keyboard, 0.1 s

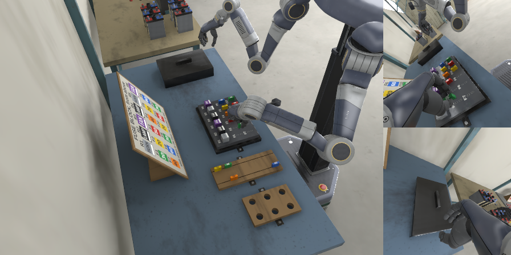R 20 825 1308, 0 100 -1, -96 0 30, 30, tips 15 25 124, 21 69 125, 4 69 125, -12 70 122, -28 72 109. L 132 880 785, 0 100 1, 29 1 -96, 4, tips 15 -38 124, 24 -56 125, 7 -56 125, -10 -42 57, -22 -41 51. Base. Camera 993, -6 75 66, 100 8 0

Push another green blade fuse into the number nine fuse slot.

L> d4 f1 w23 x4
